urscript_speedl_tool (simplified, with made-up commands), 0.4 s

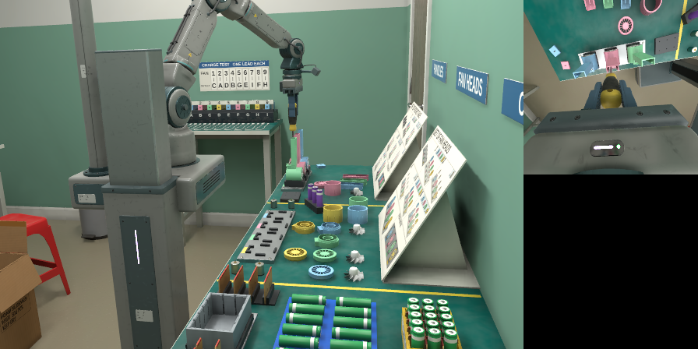R 106 231 1805, 1 100 0, -30 0 -95, 31. Base. Camera 1285, -1 24 97, 100 4 0

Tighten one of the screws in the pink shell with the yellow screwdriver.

speedl(in_tool([-0.003, 0.008, 0.003, -0.01, 0.00, 2.16]), a=5)
rq_move(254)
set_base([0.000, 0.000, 0.000])
